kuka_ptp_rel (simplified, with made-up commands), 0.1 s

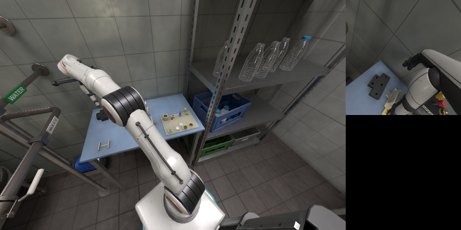R joints -9 38 56 -37 64 9, 840 82 986, -3 -8 -100, 98 -20 -1, 136, tips 21 -15 175, 34 148 177, 9 148 178, -14 57 94, -31 55 84. Torso joints 391. Base. Camera 5 104 1461, 54 -46 -70, -65 -76 0

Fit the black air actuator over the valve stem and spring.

PTP_REL {A1 -0.21, A2 1.53, A3 -0.38, A4 -0.07, A5 -1.20, A6 1.15}
